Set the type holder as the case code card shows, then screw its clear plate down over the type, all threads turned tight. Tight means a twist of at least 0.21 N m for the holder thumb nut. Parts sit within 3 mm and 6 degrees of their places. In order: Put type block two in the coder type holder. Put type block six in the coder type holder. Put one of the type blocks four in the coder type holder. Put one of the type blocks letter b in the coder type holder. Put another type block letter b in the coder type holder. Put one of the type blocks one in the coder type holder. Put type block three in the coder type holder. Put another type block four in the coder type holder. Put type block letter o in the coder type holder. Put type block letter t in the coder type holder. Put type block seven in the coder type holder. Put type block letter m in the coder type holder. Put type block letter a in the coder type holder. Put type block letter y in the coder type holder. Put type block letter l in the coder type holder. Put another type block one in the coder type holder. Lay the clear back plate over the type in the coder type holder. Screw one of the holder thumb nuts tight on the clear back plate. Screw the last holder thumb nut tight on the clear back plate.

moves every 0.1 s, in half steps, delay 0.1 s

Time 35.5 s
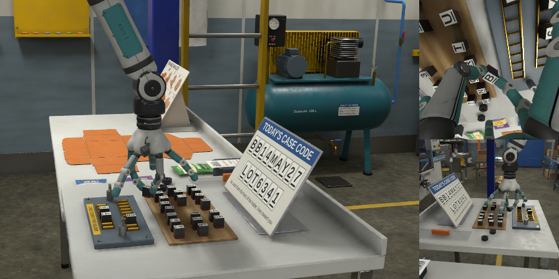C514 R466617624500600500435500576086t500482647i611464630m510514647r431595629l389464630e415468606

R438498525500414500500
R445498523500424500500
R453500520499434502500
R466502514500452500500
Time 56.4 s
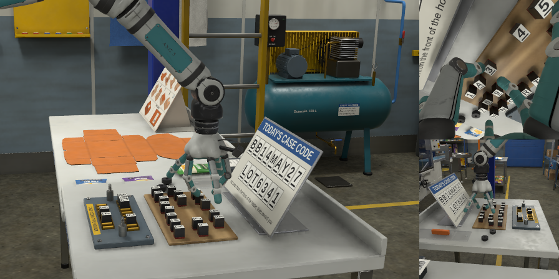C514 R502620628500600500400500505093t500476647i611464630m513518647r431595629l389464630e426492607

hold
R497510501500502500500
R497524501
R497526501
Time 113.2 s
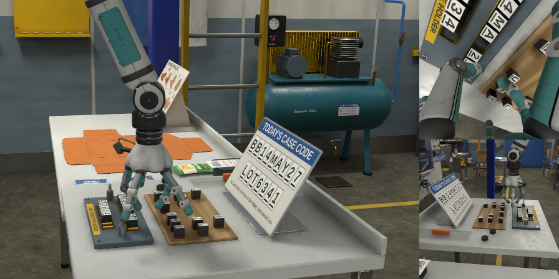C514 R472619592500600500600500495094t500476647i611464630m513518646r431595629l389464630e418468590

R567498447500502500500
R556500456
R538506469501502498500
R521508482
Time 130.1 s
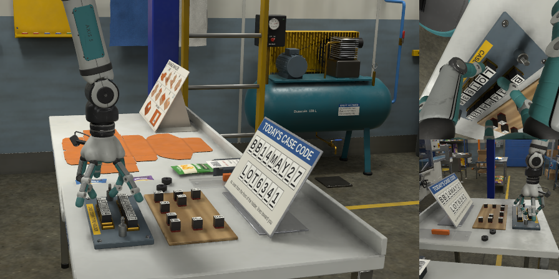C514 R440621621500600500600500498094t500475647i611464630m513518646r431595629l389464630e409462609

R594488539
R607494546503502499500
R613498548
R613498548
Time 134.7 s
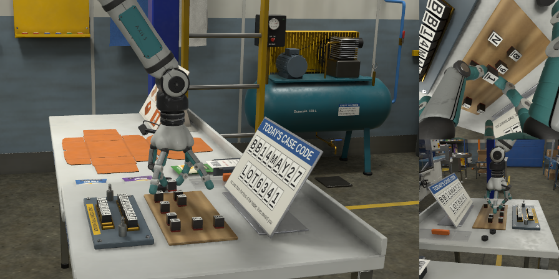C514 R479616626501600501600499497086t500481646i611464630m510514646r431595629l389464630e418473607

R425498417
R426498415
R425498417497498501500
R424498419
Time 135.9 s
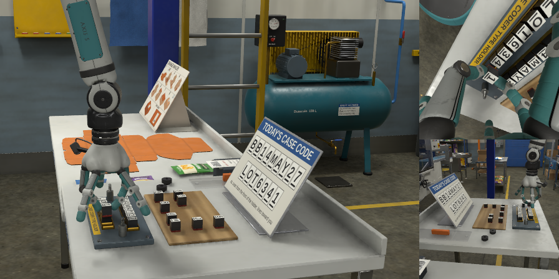C514 R446618590500600500600500498086t500481646i611464630m510514646r431595629l389464630e411459588

R501510498500502500500
R503520497500504500500
R501522496
R499518497
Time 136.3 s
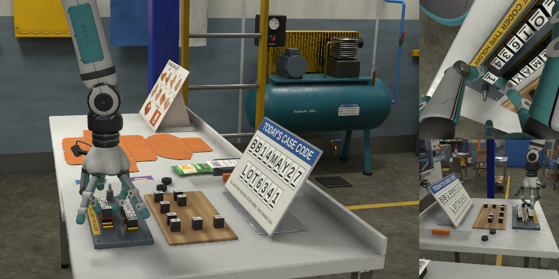C514 R446620590500600500600500496086t500481646i611464630m510514646r431595629l389464630e413461588

R498514499
R498510499
R498508499
R498506499
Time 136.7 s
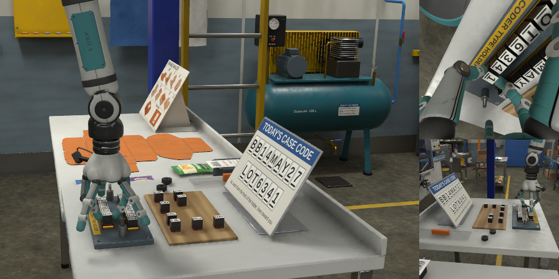C514 R446624590500600500600500496086t500481646i611464630m510514646r431595629l389464630e415464588

R498504499
R499502497
hold
hold
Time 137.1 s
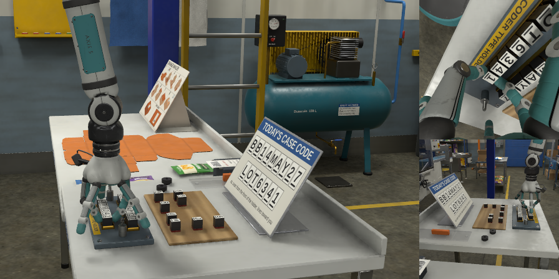C514 R446625590500600500600500496086t500481646i611464630m510514646r431595629l389464630e416465588

hold
Rt500489500m504506500
Rt500489498
Rt500490497m504506500
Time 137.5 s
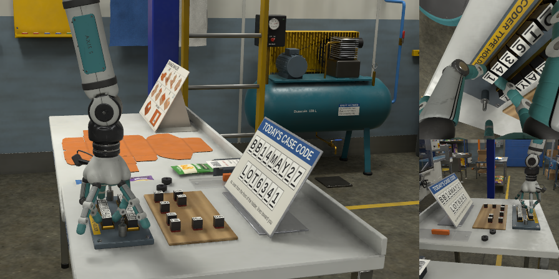C514 R446625589500600500600500496091t500477646i611464630m511515646r431595629l389464630e416465588

Rt500498500
Rt500503502m500500501
Rt500505502
hold
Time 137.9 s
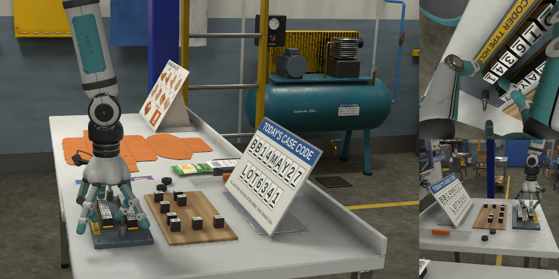C514 R446625589500600500600500496096t500473646i611464630m514519647r431595629l389464630e416465588

hold
hold
R498486499i502499499m501501499r515480515l498499499
R498470499r519473517
R500452500m501501500r518475513
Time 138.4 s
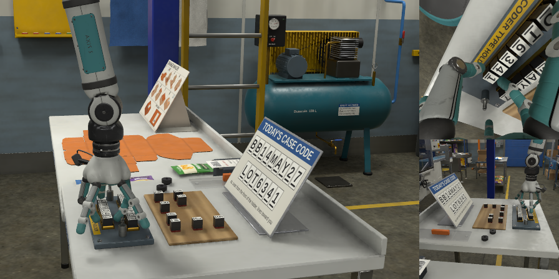C514 R446624589500600500600500496091t500475646i612464629m513519647r434591633l388464629e416464588

R498442499r512483505
R498446499r509488501
R498458499r507490500
R498476499r507491500
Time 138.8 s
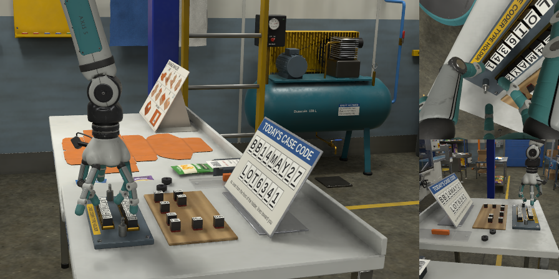C514 R446613590501600500600499496069t500476646i613463629m514520647r454564646l387463629e408456587

Rr507491500
Rr507491501
Rr507491500
Rr507491500
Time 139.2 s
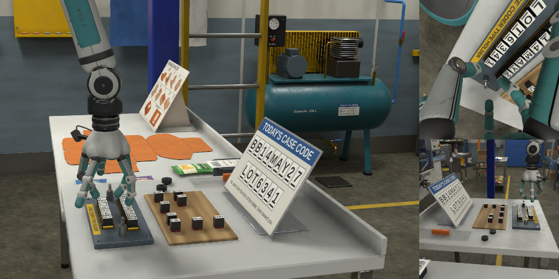C514 R446611590500600500600500496060t500475646i613463629m514520647r462552646l387463629e406454587

Rr507491500 B502500500
Rr507491500 B510499500
Rr507490500 B521497500
Rr507490500 B531496500
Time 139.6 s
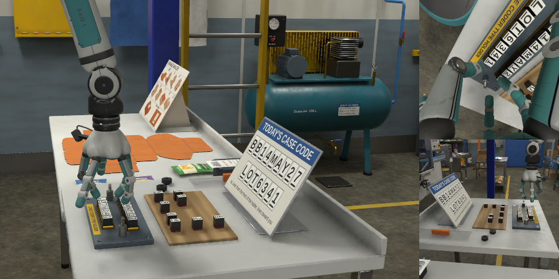C514 R447610590500600500600500496051t500475646i613463629m514520647r470542646l387463629e408454588

Rr507490500 B538495500
Rr506491500 B542495500
Rr506491500 B542495500
Rr507491500 B537495500
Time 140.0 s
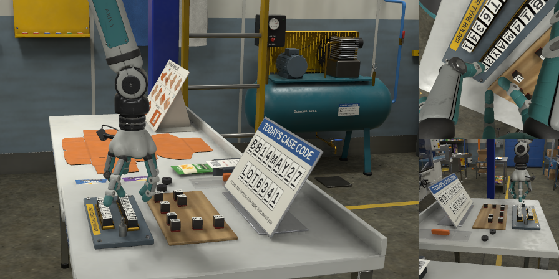C514 R463611593500600500600500496041t500475646i613463629m514520647r478530647l387463629e423454591

Rt500502499m498498499r501499499 B529496500
Rt500512495i496501504m494491495r504494496l504501504 B519498500
Rt500500501i500500501m501500500r501498500l500500501
Rt500497502m502502502
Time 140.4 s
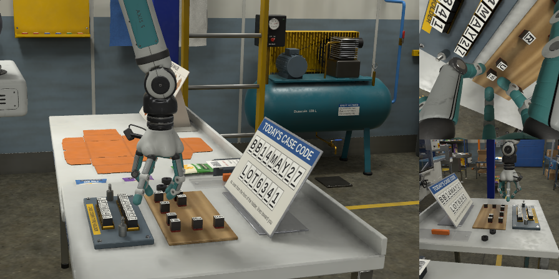C514 R476611596500600500600500496031t500479645i612463629m512517645r483523645l388463629e436454594

Rm503504502
Rt500499500
Rt500499500r502498500
Ri502500498l498500498
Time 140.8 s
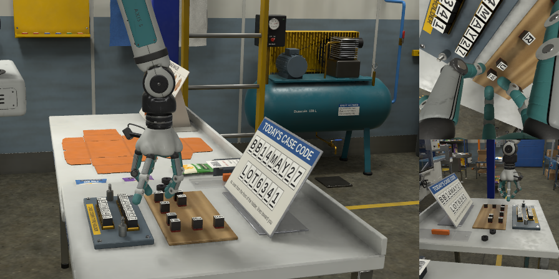C514 R475610596500600500600500496033t500477647i611463630m514519646r484522646l389464630e436454594

hold
hold
R506498515500506500500i503499497r500499500l497499497
R515500535500514500500
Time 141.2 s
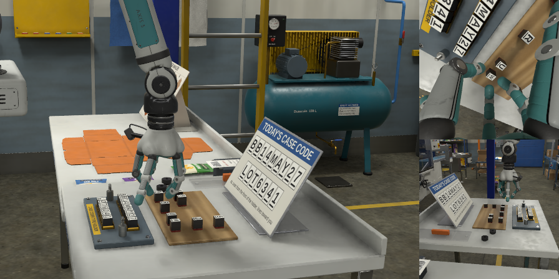C514 R476611597500600500600500496032t500476647i611464631m514519646r486520646l389464631e436454594

R527502558500524500500
R534502578500530500500i502499498l498499498
R539502594500538500500
R541502607503542499500
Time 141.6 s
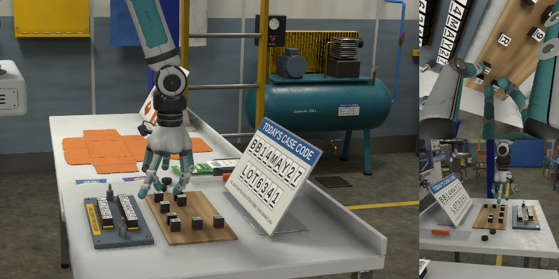C514 R482611608500600499598500480032t500476647i612464630m514519646r486519646l388464630e438457601

R535504614503544499500
R528504615502546501500
R516506618500546500500
R507506619501546498500i499500500l501500500
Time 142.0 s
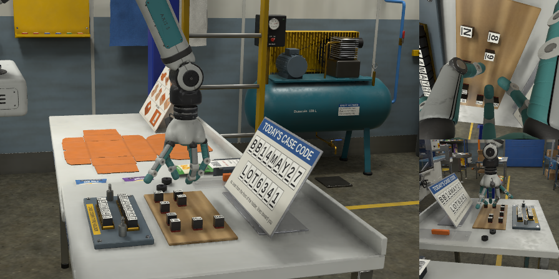C514 R490612633500600499586500450032t500476647i613463629m514519646r486519646l387463629e440463614

R503506620503546499500
R504506618503546499500i500500499l500500499
R510508618503546499500i502500498l498500498
R517508616503546499500i502499498l498500498
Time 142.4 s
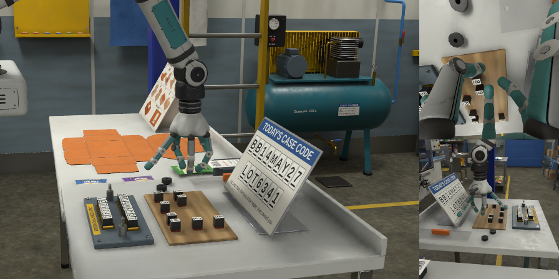C514 R491614659500600499564499423032t500476647i609464632m514519646r486519646l391464632e439469628

R529510612502546501500i502499498
R542510604502542501500l498499498
R567514576503534499500i504499496l498499498
R590516546503524499500
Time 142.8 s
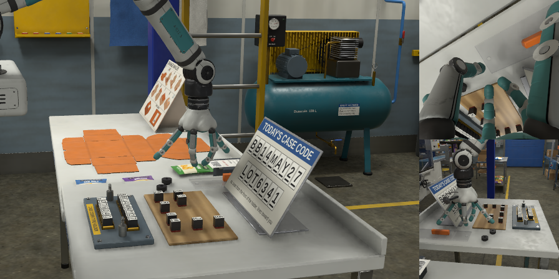C514 R498617684499600499536499407032t500476647i609464633m514519646r486519646l392465634e439483640

R597514514501512498500
R589512495501504498500
R563512490
R537514492
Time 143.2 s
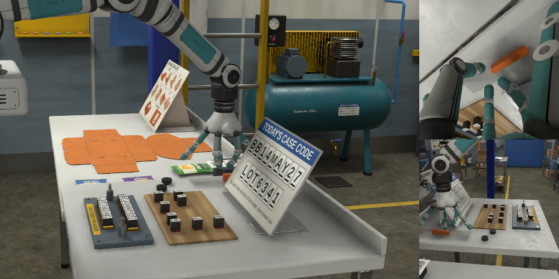C514 R517620689500600499525499403032t500476647i609464633m514519646r486519646l393465634e446502641

R515508494
hold
hold
R499498497
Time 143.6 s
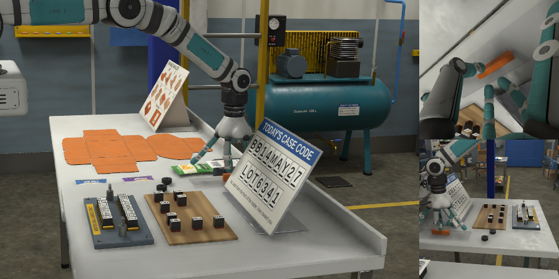C514 R522623689500600499525499403032t500476647i609464633m514519646r486519646l393465634e448509640

hold
hold
R503490499
R506484502502500501500
R508492503
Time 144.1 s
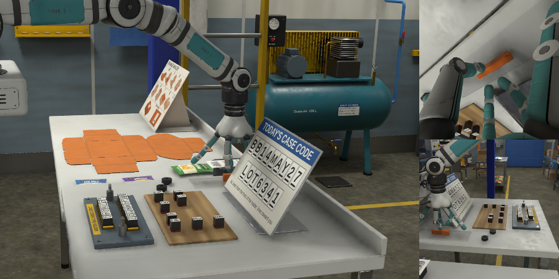C514 R523622689500600500525500403032t500476647i609464633m514519646r486519646l393465634e448509640

R506506502
R503510499
hold
hold
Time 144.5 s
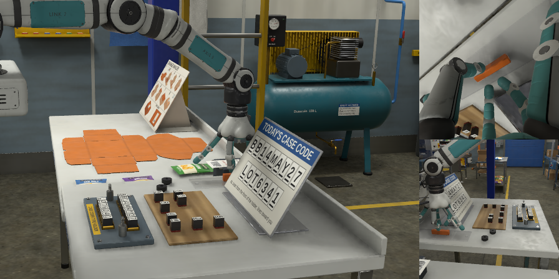C514 R524623690500600500525500403032t500476647i609464633m514519646r486519646l393465634e448512639

hold
hold
R498510499
R496524499
R497526497
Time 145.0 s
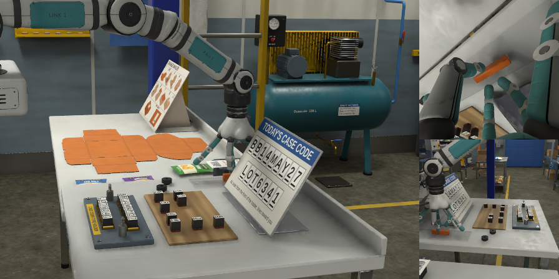C514 R524625690500600500525500403032t500476647i609464633m514519646r486519646l393465634e448513639

R499520497
R499514497
R497508497
R499504497
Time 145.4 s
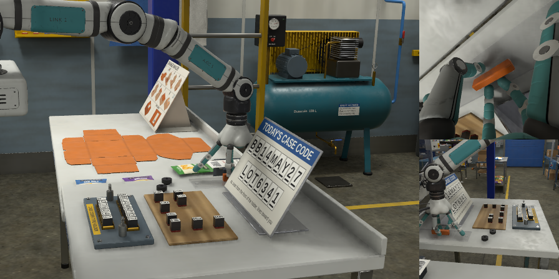C514 R524629690500600500525500403032t500476647i609464633m514519646r486519646l393465634e448518640

R499500497
hold
hold
hold
hold
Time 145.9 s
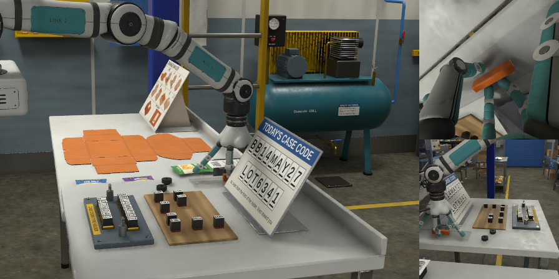C514 R524630690500600500525500403032t500476647i609464633m514519646r486519646l393465634e448519640

R497496497
R497494497
hold
hold
hold
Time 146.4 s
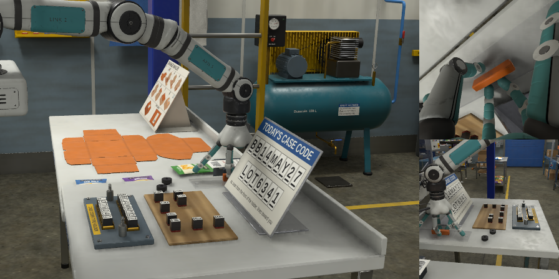C514 R524629690500600500525500403032t500476647i609464633m514519646r486519646l393465634e448518640

Rt500503500m498498500r502498500l495498495
Rt500505500m497497500r503497500
Rt500505500m497497500r503497500
Rt500505500m497496500r503496500
Rt500505500m498496500r502496500
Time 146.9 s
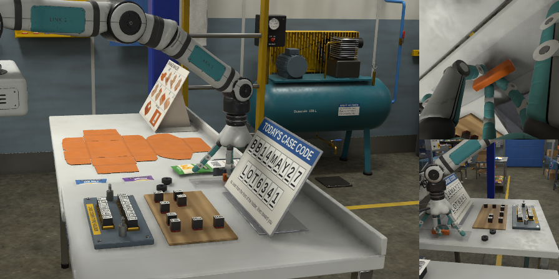C514 R524629690500600500525500403023t500481647i609464633m511516646r488517646l392465633e448518640

Rt500505500m498496500r503496500
Rt500505500m497496500r503496500
Rt500505500m498498500r503496500
Rt500506497i503499497m497496497r503495497
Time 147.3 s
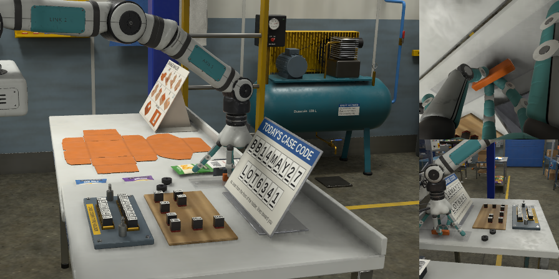C514 R524629690500600500525500403015t500486647i609464633m509513647r491513647l392465633e448518640

Rt500516488i501500499m491487490r509487490l498500499
Rt500526480i498501502m486480483r514480483l501501501
Rt500527478i495502504m486479482r514479482l505502504
Rt500527480i495502504m487479484r513479483l506502505
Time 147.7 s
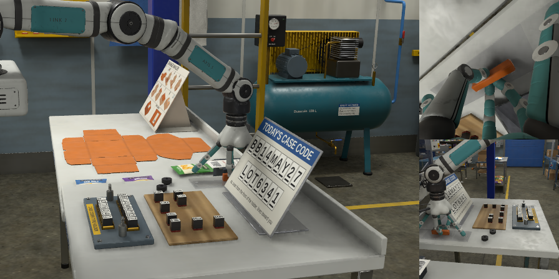C514 R523630690500600500525500403011t500488646i607465635m507512645r493512646l392465634e448518640

Ri495501504l506502505
Rt500526480i494502504l506502504
Rl504501503
hold
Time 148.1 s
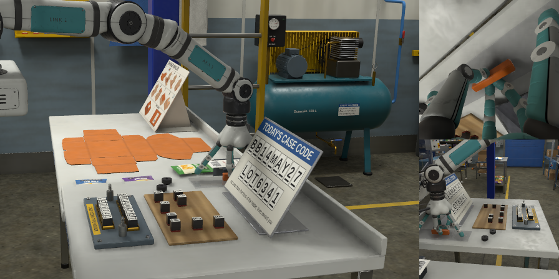C514 R523629690500600500525500403010t500488645i600468640m507512645r493512645l400468640e448518640

R499492497i496501502m488479484r512479484l503501502
R499480497i496501502l501500500
R497464497
R497450497i496501502r511478483l501500501
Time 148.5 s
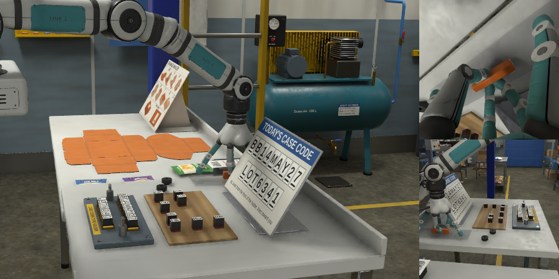C514 R524627690500600500525500403010t500488645i595469642m507512645r493512645l402468641e448517640

R487442495i496501502l504502503
R465442490i496501502m489478484l504501502
R440454483i497501501l499500499
R416472475500498500500
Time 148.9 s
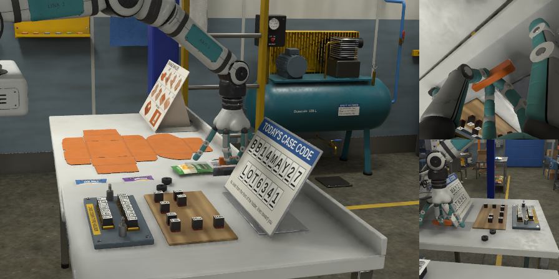C514 R519616689500600500525500403010t500488645i591470644m507512645r493512645l407470644e447503639

R405484463500490500500
R408488447500478500500
R418492431499468502500
R425494423499462502500
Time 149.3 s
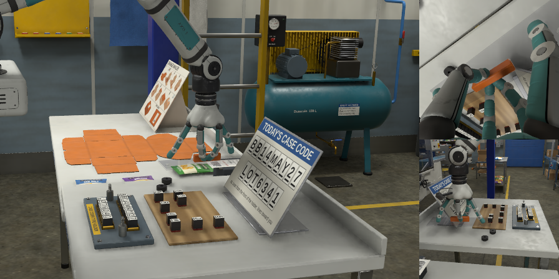C514 R500613680501600501536500407010t500488645i589471645m507511645r493512645l406469644e440481638

R431492419499458502500
R432492415498456499500
R435494414498454499500
R439494413499452502500
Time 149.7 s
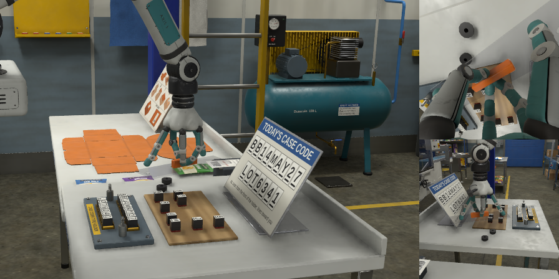C514 R485612663501600500563500422010t500488645i589471645m507511645r493512645l406470644e435467631

R442494410499452502500m490478484r510477483
R443494408500450500500
R445494409500448500500
R445494409499448502500
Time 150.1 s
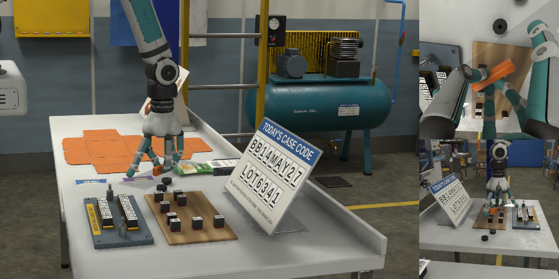C514 R472611644501600501587500451010t500488645i589471645m508511645r493511645l406470644e432458623

R445496409497448501500
R445496409498448499500
R447494410500450500500
R446494411500450500500
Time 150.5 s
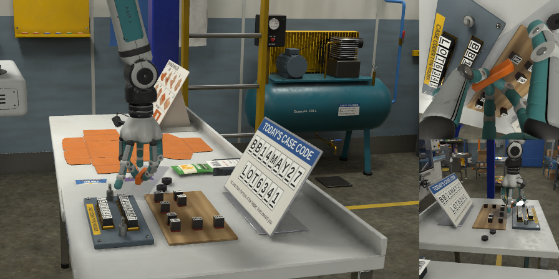C514 R461611625500600501599500487010t500488645i589471645m508511645r493511645l406470644e430452613

R452496420500454500500
R460498433498462499500m491477484r509477483
R471502450497472501500
R480508467499480502500
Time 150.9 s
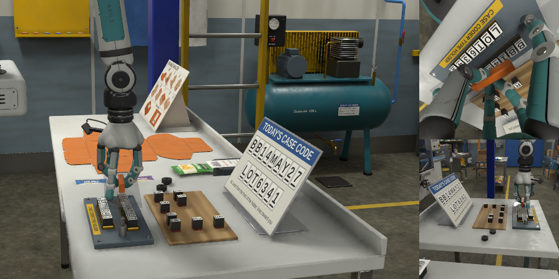C514 R451610609500600501598500518010t500488645i589471645m508511645r493511645l405470644e428449604

R489508482500490500500
R494502492
hold
hold
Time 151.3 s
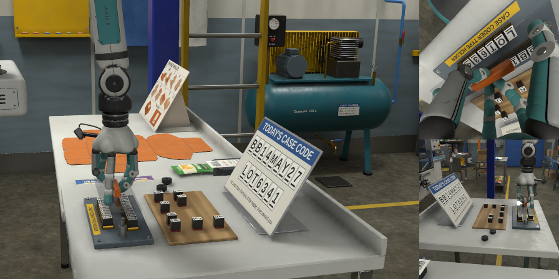C514 R449612606500600501597500524010t500488645i589471645m508511645r493511645l405470644e430449602

hold
hold
hold
R498500499
hold
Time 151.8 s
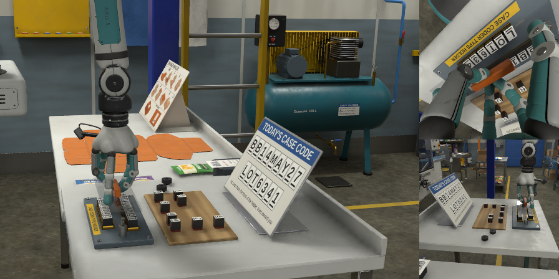C514 R449612606500600500597500524010t500488645i589471645m508511645r493511645l405470644e430449602

hold
R499498497
Rm492477485r508477484
hold
R498500499500498500500
R498504499
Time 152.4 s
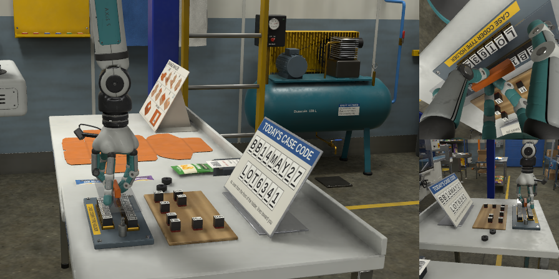C514 R449612606500600500597500524010t500488646i589471645m508511645r493511645l405469644e430450602

R498504499
R498504499
R499504497
R497506497
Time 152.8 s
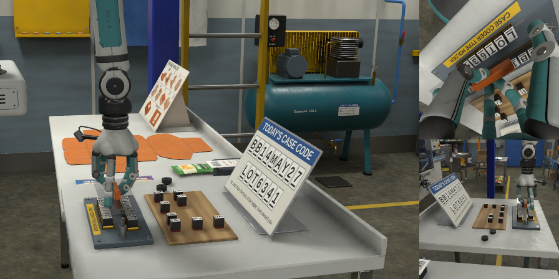C514 R449614606500600500597500525010t500488646i589471645m508511645r493511645l405469644e431451602

R499508497
R498510499
R498510499
R499510497
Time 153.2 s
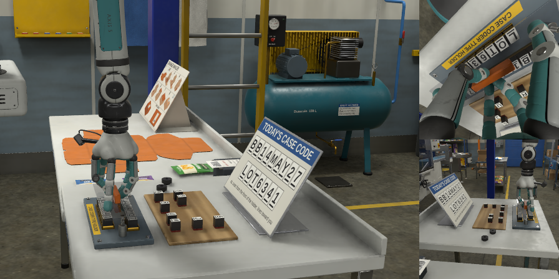C514 R449616606500600500597500525010t500487646i589471645m508511645r492511645l405469643e433452603

R499510497
R499508497
R499508497t500527479m493477484r507477484
R499508497
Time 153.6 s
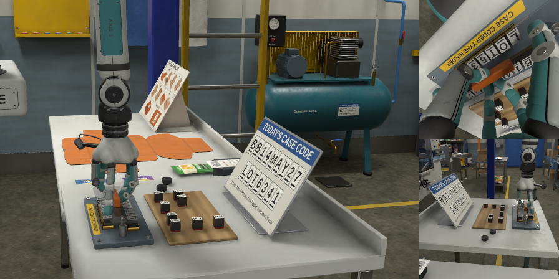C514 R449618606500600500597500525010t500487646i589471645m508511645r492511645l405469643e435455603

R498504499
hold
hold
R499500497t500525482m491481487r509481487
Rt500512493m497490495r503490495l498499499
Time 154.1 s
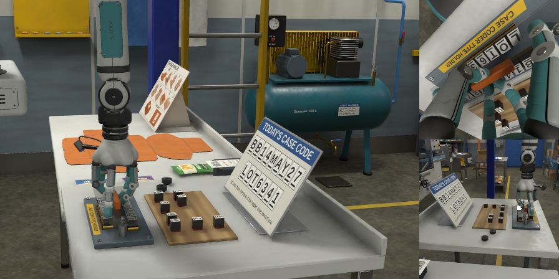C514 R449619606500600500597500525010t500487646i589471645m508511645r492511645l405469643e437456603

Rt500499500m500499500r500499500l499500500
Rm501500500r499500500
Rm501500500r499501500
Rt500500499m501501499
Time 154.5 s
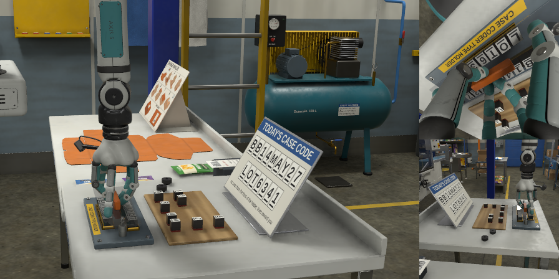C514 R449619606500600500597500525014t500485646i589471645m508512646r492512646l406470644e437456603

Rt500498500i504499498m502502500r498502500l496498497
Rt500497500m503503500r497503500
Rt500497500
Ri508497496r499501500l491497494
Ri513496492r499501500l486496490
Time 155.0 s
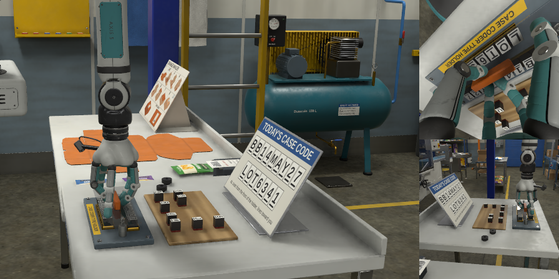C514 R449620606500600500597500525020t500482646i593470643m511515646r489515646l406469644e437456603

R498492499i514495490m500501501r499501501l489497492
R498482499t500499501i512496491l489496491
R499466497i508497493m500501501l492497493
R499452497i505499496
